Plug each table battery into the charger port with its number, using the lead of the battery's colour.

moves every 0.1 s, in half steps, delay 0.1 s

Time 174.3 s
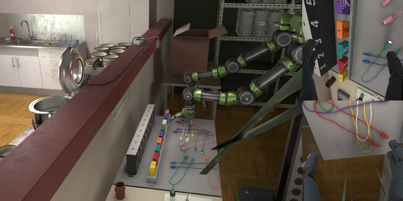C523 R589726765500600500402500519126t500425646i512574647m488574647e652640753 L548718660453588509586548484126t500575645i512426647m488426647e645655642

R506496498 L503498500
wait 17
R507500500501496502500 L508498497498502501500
R512516503500482507500 L530500491495516504500
R521532509502462516500 L559504482490534507500
R541544512504440522500 L596506473485554511500
R565538512504424526500t500504500i500496500m500496500 L623504466481566511500t500496500i500504500m500504500
R593522507508418524500t500512500i500488500m500488500 L641500460477572512500t500488500i500512500m500512500
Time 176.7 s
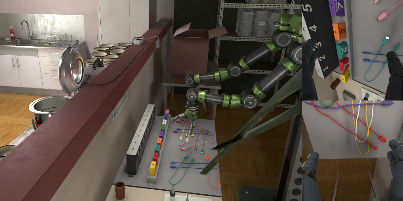C523 R591730767494600500400494502126t500425646i512574647m488574647e660650751 L555718658452587512581549469126t500575645i512426647m488426647e653662640

R612502501507420520500 L646496459474574509500t500488500i500512500m500512500
R623482496509424513500t500511499i500490499m500490499 L647494461475572506500t500489500i500511500m500511500
R625468492509428509500t500511499i500489499m500489499 L644490463476568500500t500489500i500511500m500511500
R628460489508432504500t500511500i500489500m500489500 L642486464475564496500t500489500i500511500m500511500
R630452485507436500500t500512500i500488500m500488500 L640482466474562494500t500489500i500511500m500511500
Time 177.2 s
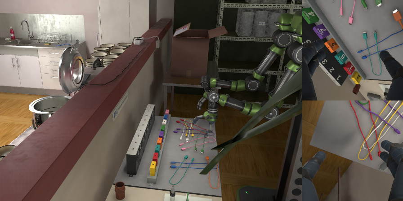C523 R615731767481598497419482445096t500443645i512556646m488556646e699675743 L587718650457587523548543423097t500558646i512444647m488444647e688678634

R632448484508440497500t500513497i500487497m500487497 L641480467474560491500t500489500i500511499m500511499
R632444481508442494500t500512493i500488493m500488493 L641476467475560489500t500489495i500511494m500511494
R634442480509444491500t500513487i500487487m500487487 L640474468475558486500t500489491i500512490m500512490
R632442479507444490500t500512487i500488487m500488487 L638472470474556484500t500487484i500513485m500513485
R631442480507446490500t500512491i500489491m500489491 L638472470473554483500t500489488i500511489m500511489
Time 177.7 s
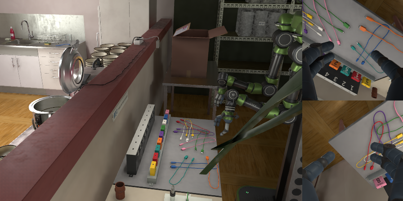C523 R642720763485599495449488415056t500463636i512536637m488536637e727680738 L616713643473594522512526404060t500540640i512463640m488463640e712680629

R631442480506446488500t500511496i500490496m500490496 L638470470474554481500t500489492i500510493m500510493
R631440480506446488500t500509499i500491499m500491499 L638468470473554480500t500490497i500510498m500510498
R628442479506446488500t500506499i500494499m500494499 L637466471475552479500t500494499i500506499m500506499
R614448484507452490500t500502499i500499499m500499499 L622468474479548481500t500495500i500505500m500505500
R594456487506460491500t500509496i500494498m500494498 L600474478483538483500t500497498i500502499m500502499
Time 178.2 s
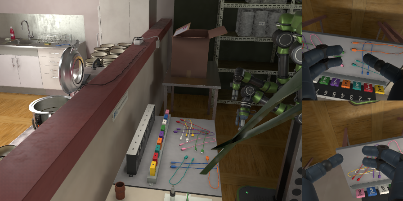C523 R666709759494600495480494402030t500476630i512523631m488523631e748678736 L641708637490599511480509402032t500525629i512476630m488476630e729677623

R560472491504474495500t500502500i500498500m500498500 L563484484489524488500t500487493i500510496m500510496
R529486496502486496500t500508496i500494498m500494498 L531492492t500496498i500503499m500503499
R509496499t500497502i500501501m500501501 L509498499498504497500t500488495i500509497m500509497
Ri500501501m500501501 L500500500t500505504i500497502m500497502
hold
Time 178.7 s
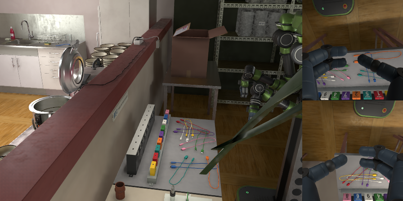C523 R678703758499600498499498400021t500481628i512519630m488519630e761674737 L655704634499600504464504407012t500514625i512485628m488485628e738674618

hold
B502501500
B510503501
B520507501
B532512502
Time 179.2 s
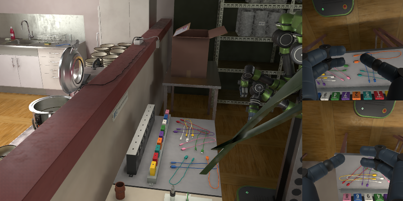C523 R677703757499600498499498400025t500478630i512520630m488520630e757674736 L654704633499600504464504407024t500521629i512480630m488480630e734674617

B542516502
B551519503
B557520503
B561522504
B563523504
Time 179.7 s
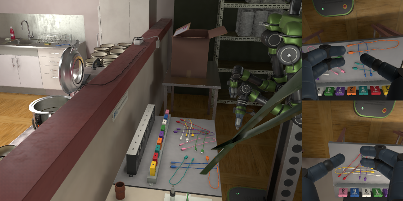C523 R649703752499600498500498400025t500478630i512520630m488520630e729674732 L627704628499600504465504406024t500521629i512480630m488480630e708674613

B564524504
B562523503
B559521503
B554519503
B547517503
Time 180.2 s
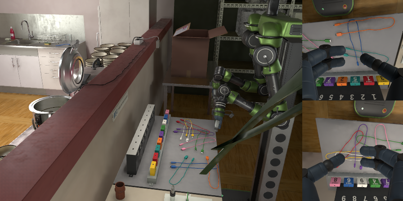C523 R618703746499600498501498400025t500478630i512520630m488520630e701674727 L598704622499600504466504406024t500521629i512480630m488480630e681674608

B538514502
B528510502
R508498501 B517506501
hold
hold
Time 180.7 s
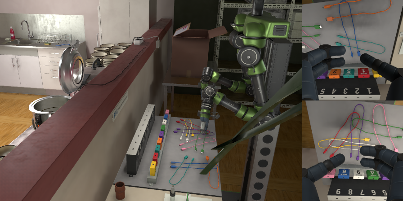C523 R598703742499600498502498400025t500478630i512520630m488520630e682674724 L579705618499600504467504406024t500521629i512480630m488480630e664673604

hold
hold
hold
hold
hold
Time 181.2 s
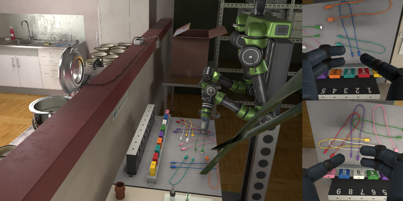C523 R600703743499600498502498400025t500478630i512520630m488520630e682674724 L580704618499600504467504406024t500521629i512480630m488480630e663674604

hold
hold
hold
R503502500 L503500500
R500510500e500512500 L500510500e500512500
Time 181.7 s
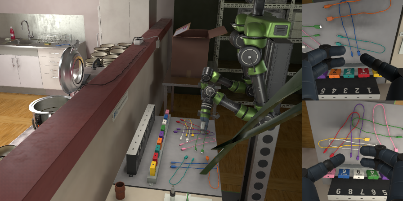C523 R599703742499600498502498400025t500478630i512520630m488520630e682674724 L579704618499600504467504406024t500521629i512480630m488480630e663674604

R500528500e500528500 L500528500e500528500
R500546500e500544500 L500548500e500544500
R500562500e503552500 L500562500e503552498
R500566500e503554500 L502566499e504554499
R502564499e503554500 L502562499e503554500
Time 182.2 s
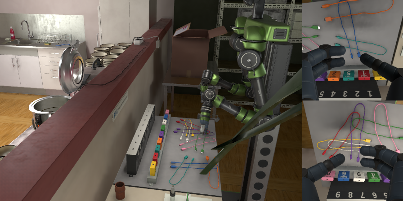C523 R599710742499600498502498400025t500478630i512520630m488520630e682679724 L579711618499600504467504406024t500521629i512480630m488480630e663679604

R502558499e502554499 L502558499e502554499
R502552499e500554500 L500552500e500554500
R500550500e500554500 L500552500e500554500
R500544500e497554500 L500544500e497554500
R500532500e494550499 L501532502e496550501
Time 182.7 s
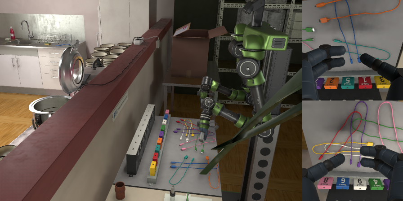C523 R599722742499600498502498400025t500478630i512520630m488520630e682690724 L579723618499600504467504406024t500521629i512480630m488480630e664690604

hold
hold
hold
hold
L509522513500522500500
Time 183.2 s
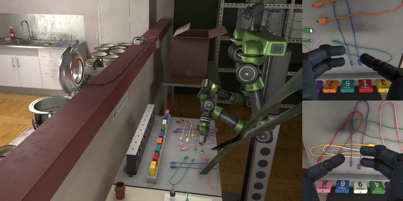C523 R599726742499600498502498400025t500478630i512520630m488520630e682697724 L579727618499600504467504406024t500521629i512480630m488480630e663696604

L519546530499548498500
L533576553500580497500
L543594567500600497500
L550604577500612497500
L556608581502616499500
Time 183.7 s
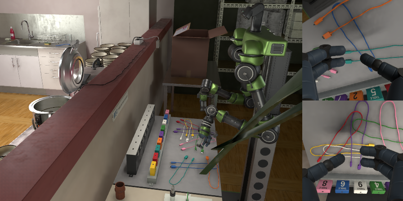C523 R599726742499600498502498400025t500478630i512520630m488520630e682697724 L584739626503600503430504429024t500521629i512480630m488480630e668693596

L557610582503618500500
L556608578504614502500
L548600564502600503500
L537586548501580504500
R501500502 L523558528500552503500
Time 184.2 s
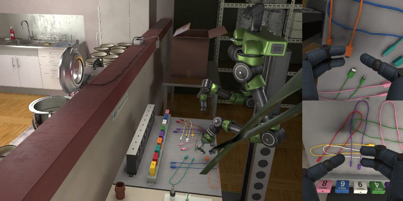C523 R599726742499600498502498400025t500478630i512520630m488520630e682697724 L595760641504600500400504499024t500521629i512480630m488480630e664688577

hold
hold
hold
hold
L497512502501496502500
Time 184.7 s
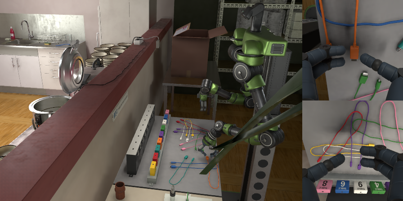C523 R599726742499600498502498400025t500478630i512520630m488520630e682697724 L597766644503600499401503515024t500521629i512480630m488480630e662687574

L492524503501492502500
L492532506
L495532504
L498528501
L500522500
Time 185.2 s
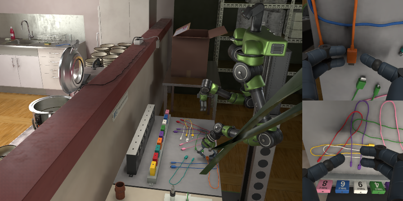C523 R599726742499600498502498400025t500478630i512520630m488520630e682697724 L596771644502600500401502512024t500521629i512480630m488480630e660689576

L500514500
hold
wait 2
Lt500501501
L500504500t500497501i500504500m500504500
Lt500496501
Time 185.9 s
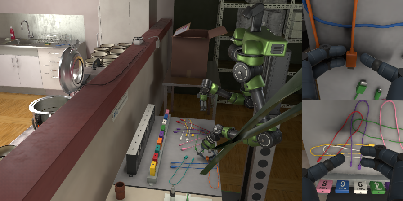C523 R599726742499600498502498400025t500478630i512520630m488520630e682697724 L596773644502600500401502512023t500521629i512480630m488480630e660689576

Li500504501m500504501
Lt500496501i500504501m500504501
Lt500496501i500505500m500505500
Lt500501501i500505500m500501500
Lt500496497i500504497m500504497
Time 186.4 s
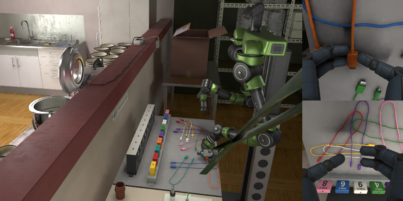C523 R599726742499600498502498400025t500478630i512520630m488520630e682697724 L595773645502600500401502512013t500516629i512486631m488485631e660689577

Lt500489493i500508495m500509495
Lt500484490i500511493m500512493
Li500511494m500512494
Lm500513494
hold
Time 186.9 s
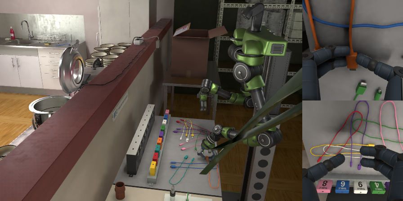C523 R599726742499600498502498400025t500478630i512520630m488520630e682697724 L596773645502600500401502512009t500513626i512488629m488486630e660689577

hold
L501472502502500496500
L498438504505500494500
L487396512512500486500
L478370521520502480500
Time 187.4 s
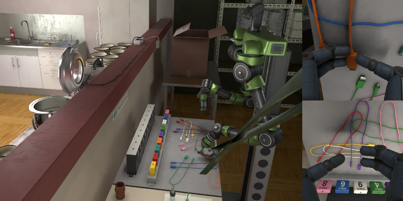C523 R599726742499600498502498400025t500478630i512520630m488520630e682697724 L595768645504600502401504512009t500513626i512488629m488485631e661689577

L465356530528504477500
L457354536532508477500
L449354539536512479500
L449356539542516480500
L448356537545518480500
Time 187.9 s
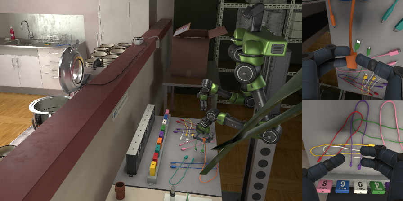C523 R599726743499600498502498400025t500478630i512520630m488520630e682697724 L587736653522595524403517519009t500513626i512488630m488485631e668693597

L450356533548518481500
L453352527549520482500
L457350519549522482500
L461350511547524486500
L463348507545524490500
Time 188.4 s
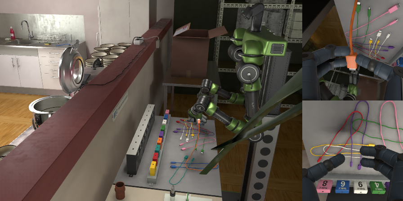C523 R599726743499600498502498400025t500478630i512520630m488520630e682697724 L578706659538578549410519539009t500513626i512488630m488485631e647701613

L468348503543522494500
L472346505541520495500
L477346506539518496500
L481346508536518499500
L487346512533518498500
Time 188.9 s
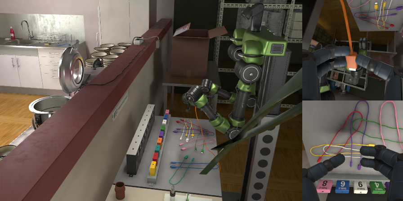C523 R599726742499600498502498400025t500478630i512520630m488520630e682697724 L572674661548561563417508555009t500513626i512488630m488485631e619702616

L491344514530518501500
L496344515526516501500
L499342516521516505500
L504342516516514506500
L507342517515512507500
